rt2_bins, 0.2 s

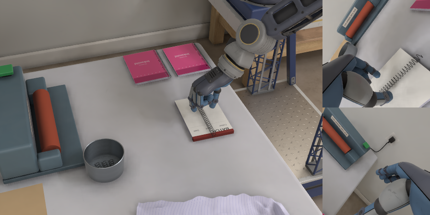R 639 123 271, 0 0 -100, 100 0 0, 81, tips 13 -10 103, 18 89 104, 3 90 105, -11 90 102. L 488 399 39, 2 0 -100, -100 0 -2, 20, tips 12 -16 104, 12 -62 105, 5 -36 60, -9 -34 55. Camera 848 1147 749, -24 -72 -66, -95 31 1

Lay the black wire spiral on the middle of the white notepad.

0 128 128 128 128 128 128 0 128 128 128 128 128 128 128 128 128 128 128 128 128 128 152 128 128 128 173 128 130 128 128 126 127 128 128 129 128 128 128
